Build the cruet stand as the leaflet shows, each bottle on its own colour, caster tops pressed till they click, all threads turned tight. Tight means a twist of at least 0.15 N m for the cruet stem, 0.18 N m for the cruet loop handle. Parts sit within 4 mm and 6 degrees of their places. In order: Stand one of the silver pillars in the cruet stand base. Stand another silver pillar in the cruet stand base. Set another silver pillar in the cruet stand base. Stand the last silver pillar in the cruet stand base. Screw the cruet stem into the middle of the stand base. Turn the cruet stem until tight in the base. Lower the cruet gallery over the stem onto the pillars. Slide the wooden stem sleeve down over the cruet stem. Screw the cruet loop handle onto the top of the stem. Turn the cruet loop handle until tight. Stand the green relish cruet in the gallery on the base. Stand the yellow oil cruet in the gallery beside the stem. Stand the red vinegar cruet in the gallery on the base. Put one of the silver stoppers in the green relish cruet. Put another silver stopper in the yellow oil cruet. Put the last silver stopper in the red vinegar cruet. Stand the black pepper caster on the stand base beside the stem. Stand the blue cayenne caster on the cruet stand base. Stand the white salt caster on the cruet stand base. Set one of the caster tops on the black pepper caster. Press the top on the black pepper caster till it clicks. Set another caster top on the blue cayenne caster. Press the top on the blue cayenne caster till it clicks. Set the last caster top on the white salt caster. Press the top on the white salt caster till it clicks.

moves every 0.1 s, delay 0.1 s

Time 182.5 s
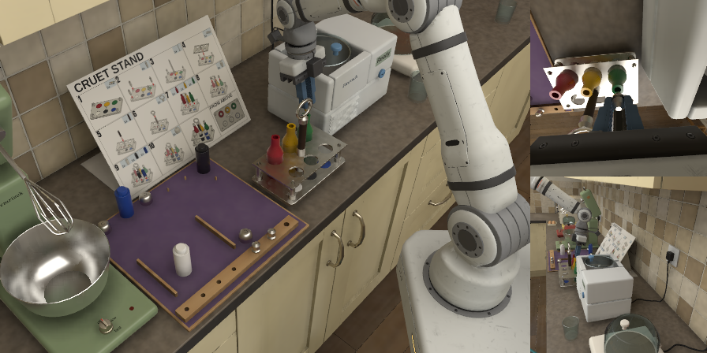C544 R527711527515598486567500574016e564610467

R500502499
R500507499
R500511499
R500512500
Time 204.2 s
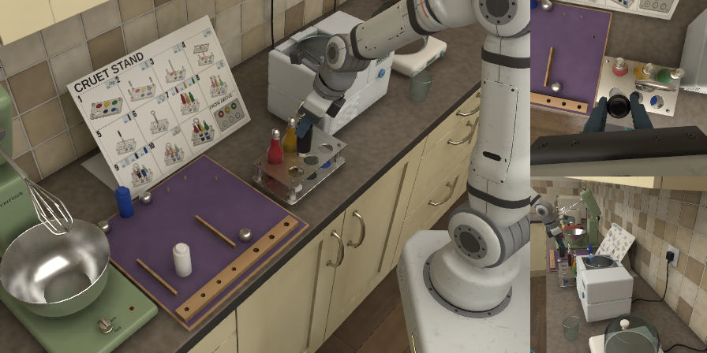C544 R524705499468594515544500590033e585590432

R511532523500495500500
R501529514
R498519505501499500500
R498509501
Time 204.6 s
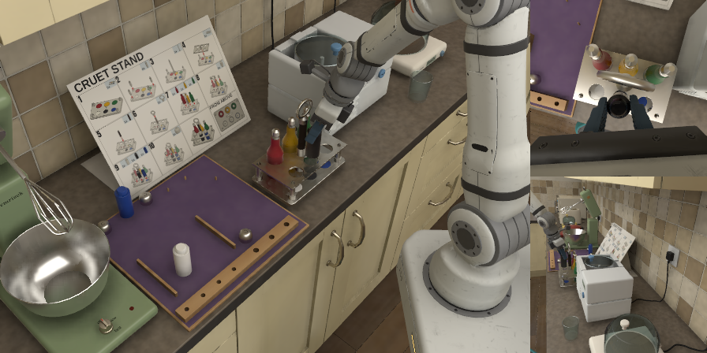C544 R528718506468594512538501592033e581594444

hold
hold
hold
hold
R500507500
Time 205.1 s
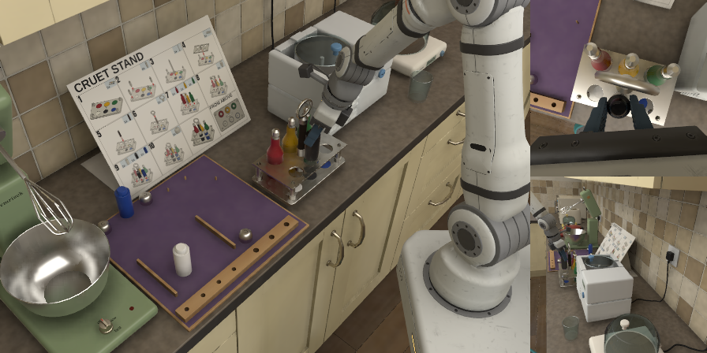C544 R528719507468594513538500593033e580595446

R501515500
R501522500
R501523500
R500522500
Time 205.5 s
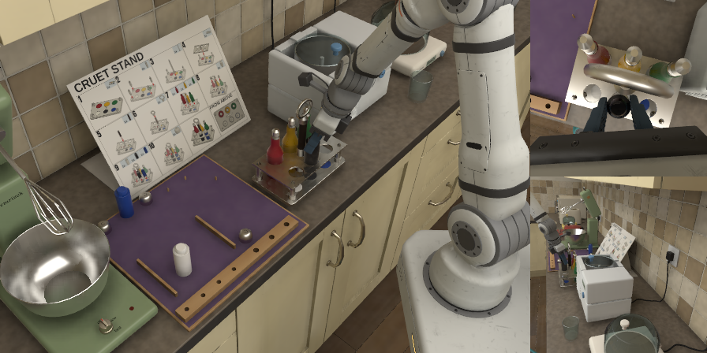C544 R528726507468594513538500593033e578596449

R500520500
R500516499
R500510500
hold
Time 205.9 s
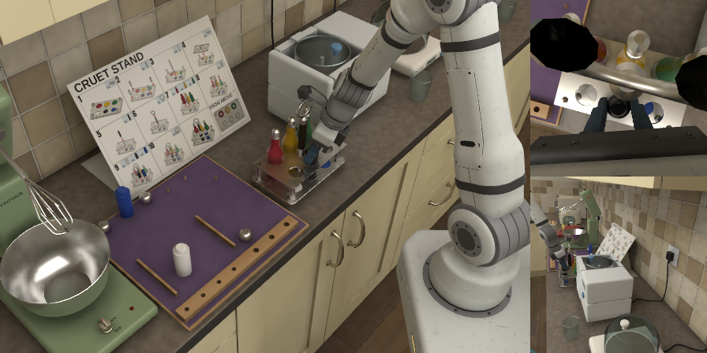C544 R528734507468594513538500593033e574600455

R500501500
hold
hold
R500500500500500500510
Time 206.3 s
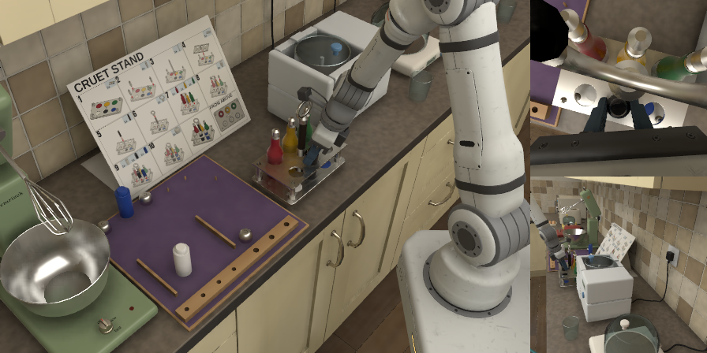C544 R528734507468594513538500593033e573600456

hold
hold
hold
R500498500
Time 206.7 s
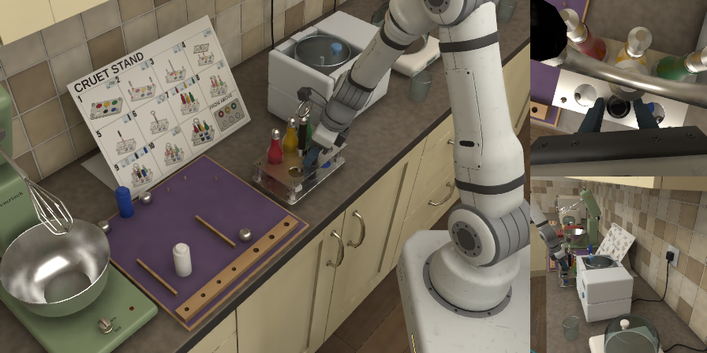C544 R528734507468594513538500593043e573600456

R500487500
R500474498
R501461491
R498455483
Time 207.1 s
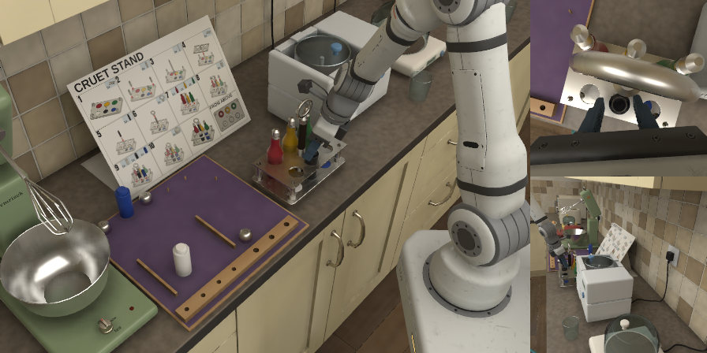C544 R528727506468594513538500593043e576598452

R488461474
R475473468
R457488473
R444498480
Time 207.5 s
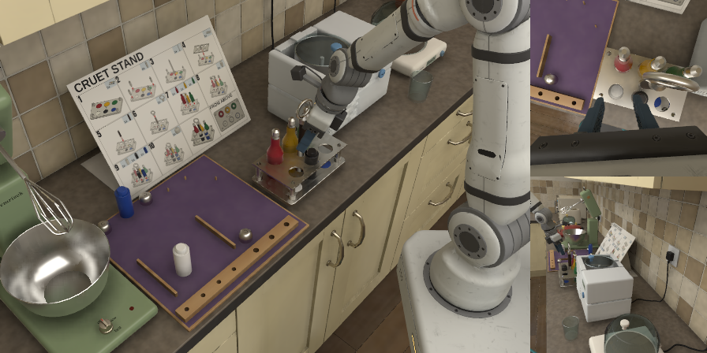C544 R521713495468594513538500593043e582592437

R437505486
R434507487
R433508488
R432508489
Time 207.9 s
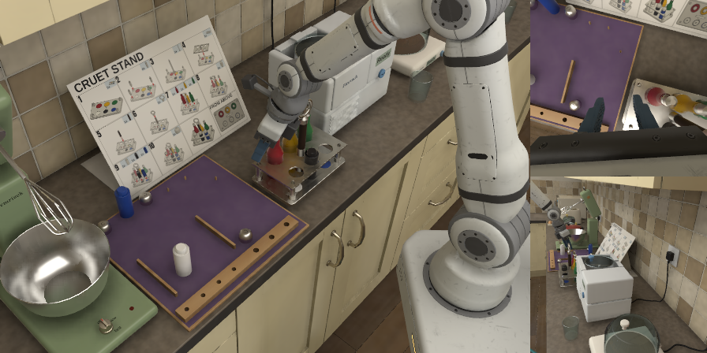C544 R495714488468594513538500593043e570595438

R431509490
R431508491
R432508491
R432508491
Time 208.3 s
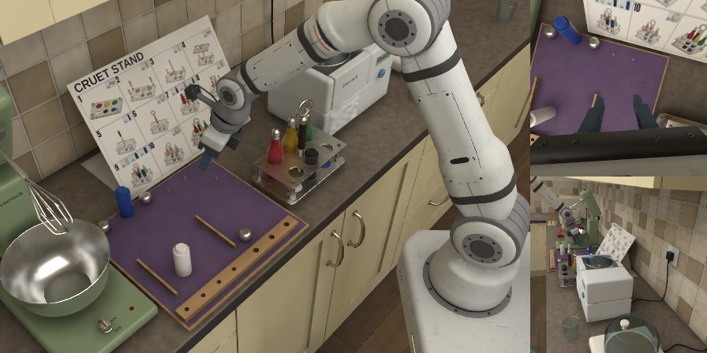C544 R467717483468594513538500593043e552603441

R432509490
R432509489
R435509488
R440509488
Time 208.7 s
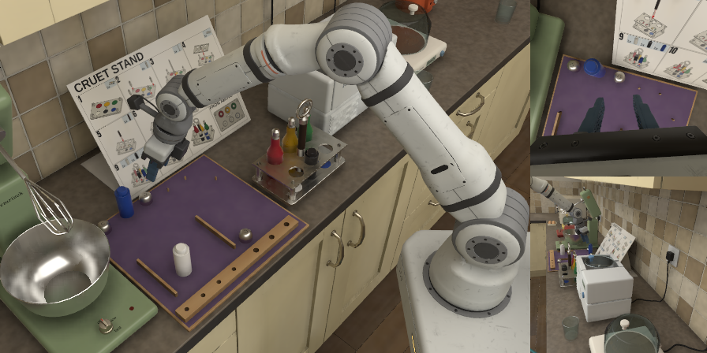C544 R439721478468594513538500593043e534616441

R454511491
R470513494
R486508497
hold
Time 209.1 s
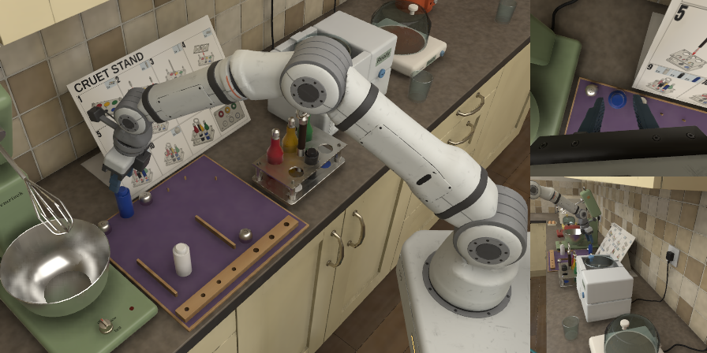C544 R422726474468594512538501593043e522630440

R500500500501501500500
hold
R500500500500500500500
hold
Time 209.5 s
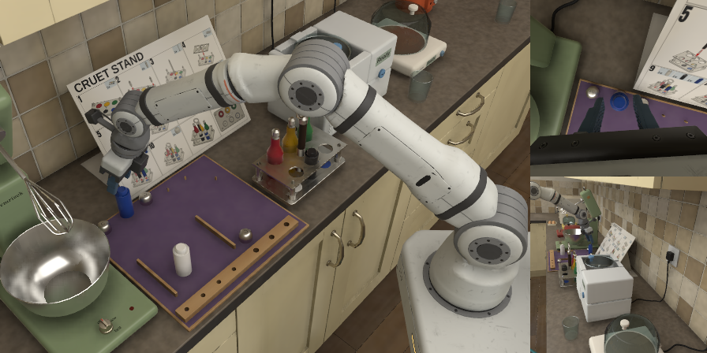C544 R422726474468594513538500592043e521631440

hold
R500506501500500500503
R500513501
R500519501499499500500
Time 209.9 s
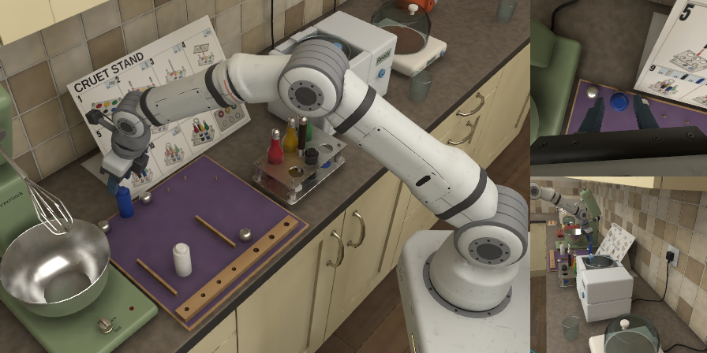C544 R422727474468594513538500592046e520631440

R500520500
R501518500500500500500
R500513499
R500506499
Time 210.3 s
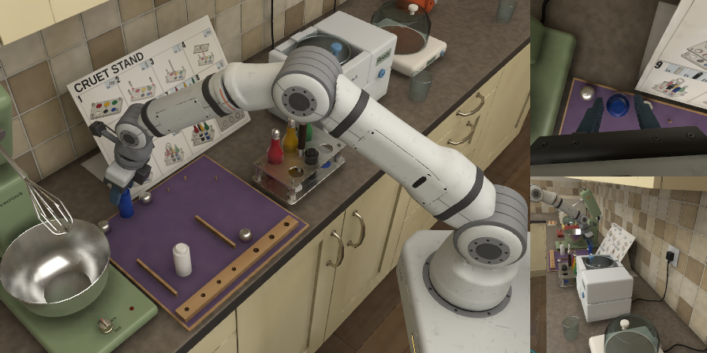C544 R422735474468594512538501593046e518635441

hold
hold
R500500500500500500481
hold
hold
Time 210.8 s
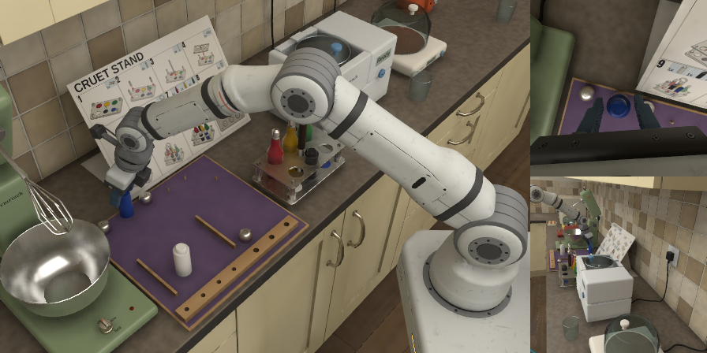C544 R422736474468594512538501593046e518636441

hold
hold
hold
R501498500
R504489501500500500494
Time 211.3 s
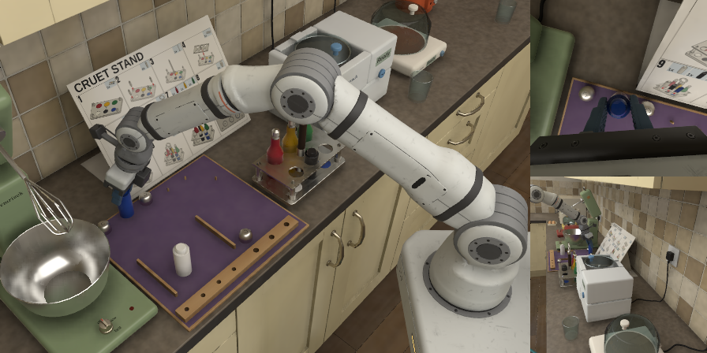C544 R422736474468594512538501593033e518636441

R509480503500499500500
R525475506500498500500
R541476510500498500500
R555480512500497500500
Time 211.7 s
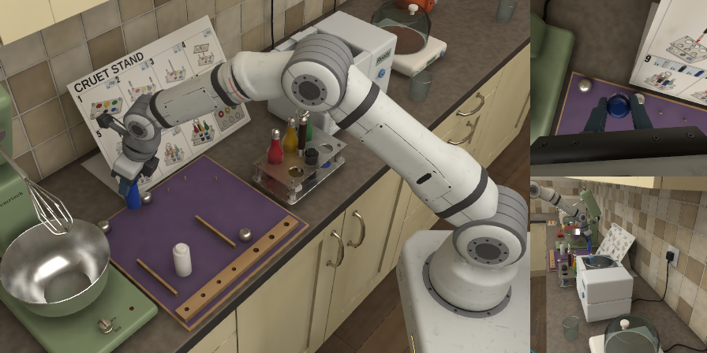C544 R428729476468594512536501593033e522629441

R562486512499496500500
R566490511499495499500
R567490509500495499500
R567490508500495499500
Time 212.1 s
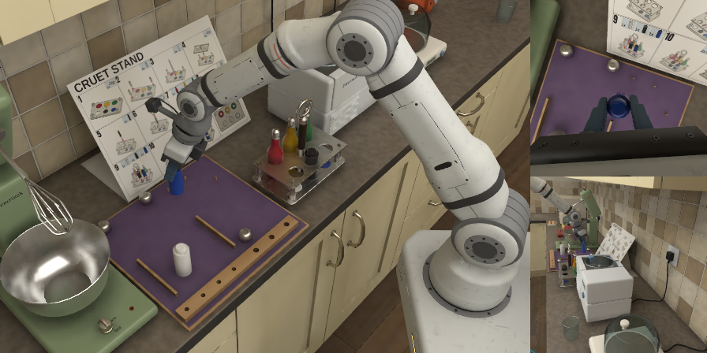C544 R454723481467594509530501595033e538613443

R566490508500495500500
R566491509500495500500
R566491509500495499500
R566490509500494499500
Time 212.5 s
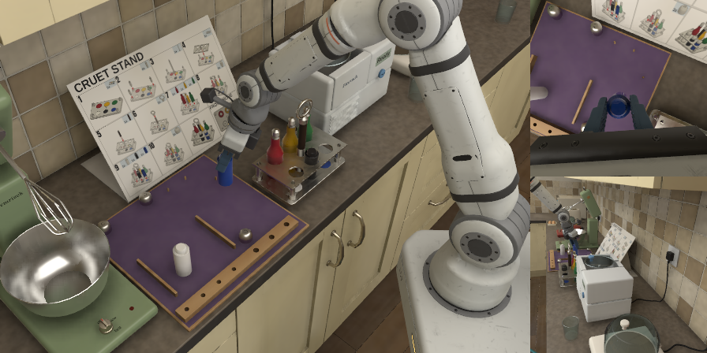C544 R482719485466594508524501597033e556602442

R566490509500494499500
R566490512500494499500
R565490514499494499500
R561490517499495499500
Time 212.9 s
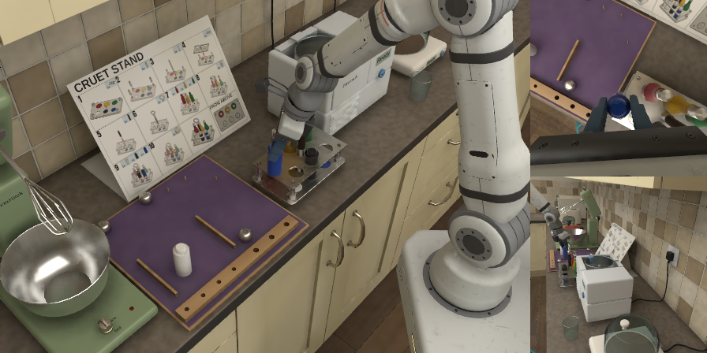C544 R509715490466594505515500599033e573594440

R555490521500495500500
R544491531500495500500
R533494542500495499500
R524502548500496499500
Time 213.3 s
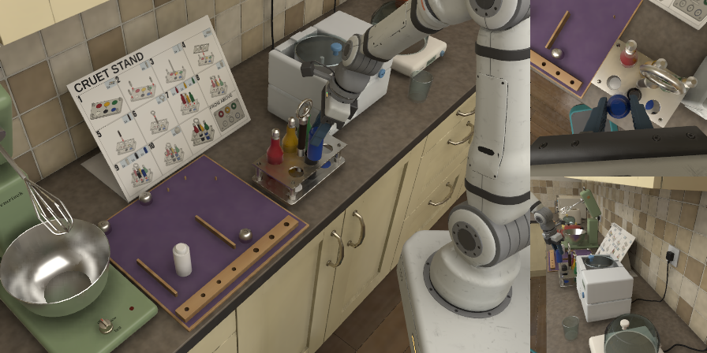C544 R531711500465594502508501600033e584592439

R519512545500497499500
R513519530
R506521515500499500500
R501514505
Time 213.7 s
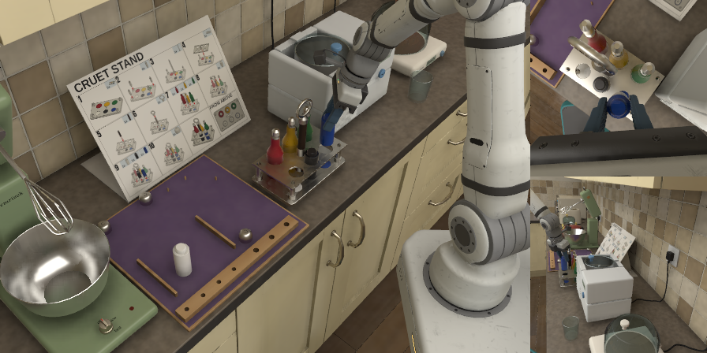C544 R538716516466594500504501600033e584596452

hold
R500500500
hold
hold
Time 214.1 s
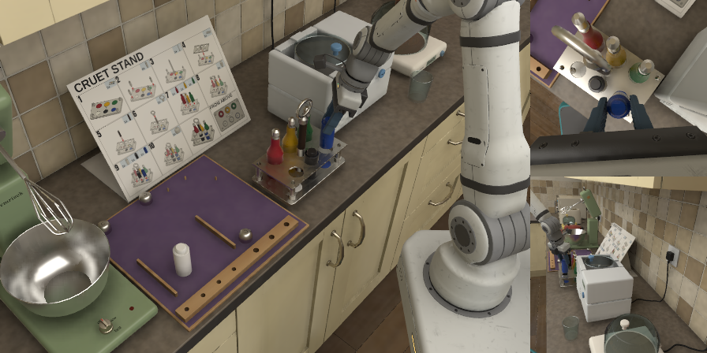C544 R538719517466594500504501600033e583598455

R500500500
R500504500
R501512500501500501500
R501519500
R501522500
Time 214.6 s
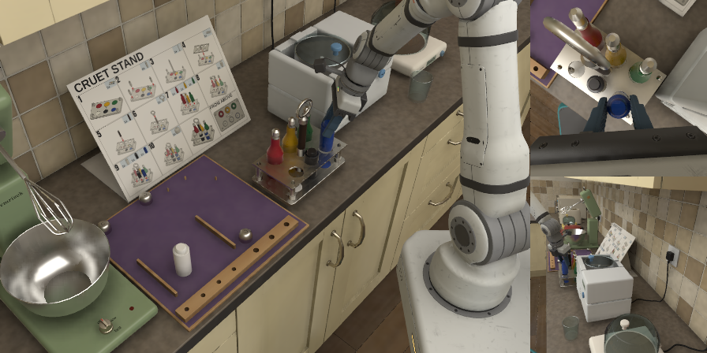C544 R538722517465594501504500600033e582598456

R500522500
R500522500
R500518500
R500513500
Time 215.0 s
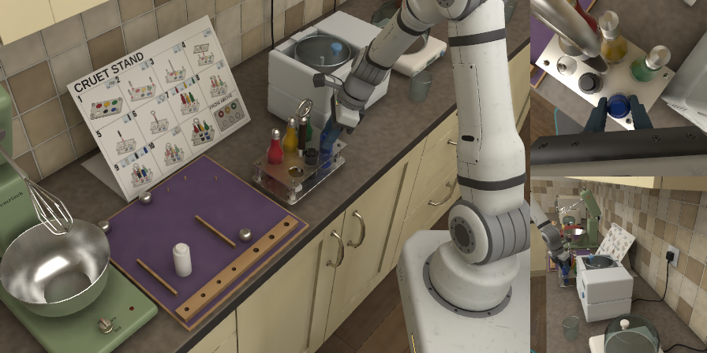C544 R538732517465594501504500600033e580602463

R500507500
hold
hold
R500500500500500500513
hold
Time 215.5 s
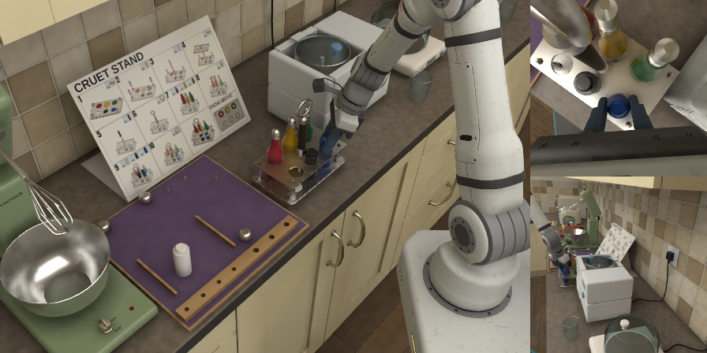C544 R538734517465594501504500600033e579604465

hold
hold
R501498500
R501488500
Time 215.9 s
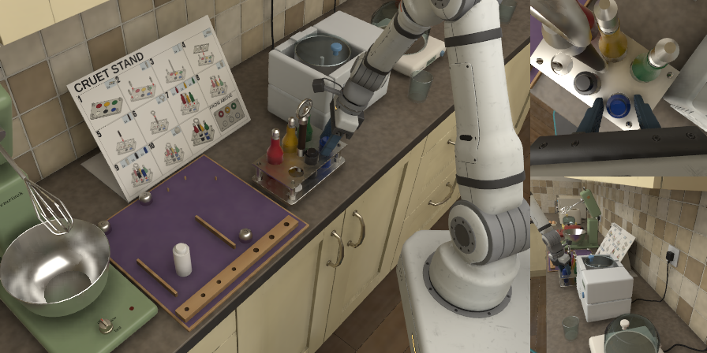C544 R538734517465594501504500600046e579604465

R499477497
R494473484500502500500
R490477469500504499500
R487486455500505499500
